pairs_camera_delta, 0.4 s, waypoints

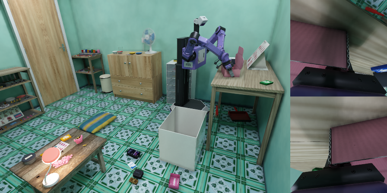R 855 -212 1589, 52 82 23, 27 -41 87, 14. L 910 -297 1772, 53 82 23, 25 -41 88, 16. Base. Camera 950, -7 -91 -40

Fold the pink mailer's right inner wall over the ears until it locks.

R: position x=+23 y=-11 z=+31 rotation rx=+0.0 ry=+4.3 rz=+1.0 grip=-2 | L: position x=+36 y=-10 z=+27 rotation rx=+0.2 ry=+4.9 rz=+1.0 grip=-3 | base forward=+0 left=+0 turn_left=+0.0
